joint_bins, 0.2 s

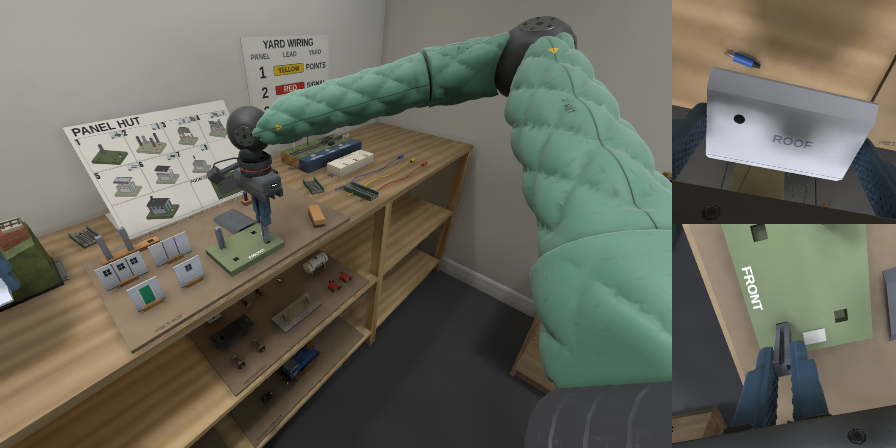R joints 118 43 -119 110 -74 74 -48, 733 -182 94, 0 1 -100, 95 31 0, 11. L joints 100 60 -88 119 -71 99 -101, 628 274 160, -16 -5 -99, 31 -95 0, 105. Torso joints 503. Camera 139 -42 481, 72 -41 -56, -49 -87 1

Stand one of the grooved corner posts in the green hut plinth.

128 127 127 127 128 129 128 0 128 128 128 128 128 128 128 221 128
